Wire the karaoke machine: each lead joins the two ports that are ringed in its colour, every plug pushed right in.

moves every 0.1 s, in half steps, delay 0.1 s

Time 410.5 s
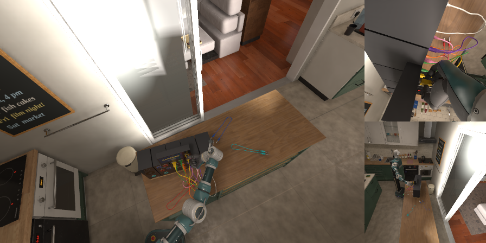C558 R470771345401505510503598483000t513536606i519556609m507545563r490544556l478542550e483746267

hold
R495496503
hold
hold
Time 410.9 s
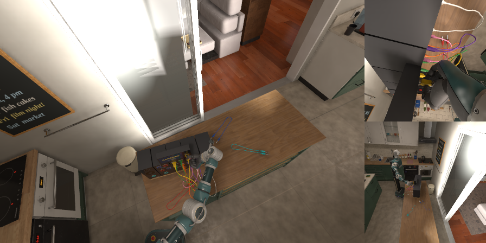C558 R469771345401506512503598479000t513536606i519556609m507545563r490544556l478542550e483746268

R495496503498500501500
R495496503498498505500
R495496503497498508500
R495496503497498508500
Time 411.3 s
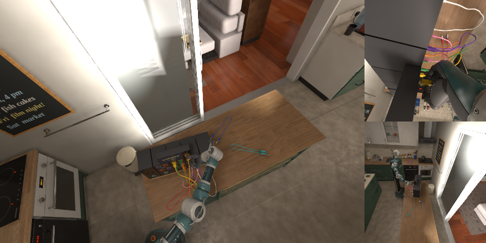C558 R470771345401504512501598478000t512536606i519556609m507545563r490544556l478542550e482744269

R495494503498498505500
hold
hold
Rt508521484i505477484
